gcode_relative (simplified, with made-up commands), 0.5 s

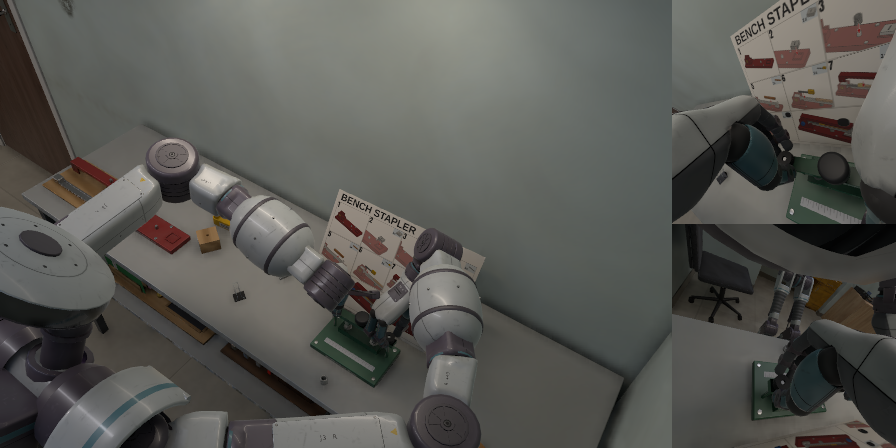R 669 -331 113, -2 0 -100, -89 45 2, 22, tips 21 35 153, 34 78 155, 10 77 156. L 670 -172 114, 1 1 -100, -79 -61 -1, 22, tips 22 -36 154, 34 -79 154, 9 -79 155. Base. Camera -37 -653 1250, 58 40 -71, 58 -82 1

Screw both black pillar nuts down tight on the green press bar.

T1 G91 G1 X-0.9 Y0.2 Z0.3 A0.0 B0.0 C-38.3 S3.7
T1 M100 (thumb) 1.3 15.0 -3.9
T1 M100 (index) -1.4 -4.6 -2.0
T1 M100 (middle) -1.0 -5.4 -2.5
T2 G91 G1 X-0.6 Y0.2 Z-0.6 A0.2 B0.2 C-38.1 S5.0
T2 M100 (thumb) 0.6 -9.3 -2.4
T2 M100 (index) -0.7 5.9 -0.8
T2 M100 (middle) -0.1 5.0 -1.8
